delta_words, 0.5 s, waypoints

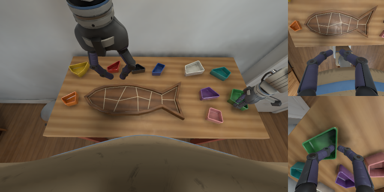R 481 556 242, 8 99 8, -64 11 -76, 7, tips 0 -12 146, 0 12 147. L -77 256 194, 0 100 0, 100 0 0, 16, tips 0 17 146, 0 -16 147. Base. Head 0 63. Camera 1451, 0 89 45, 100 0 0

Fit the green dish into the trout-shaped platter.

R down 2 tipaway 0 close 7t500523489i500469483 L right 0 open 1t500500500i500500500
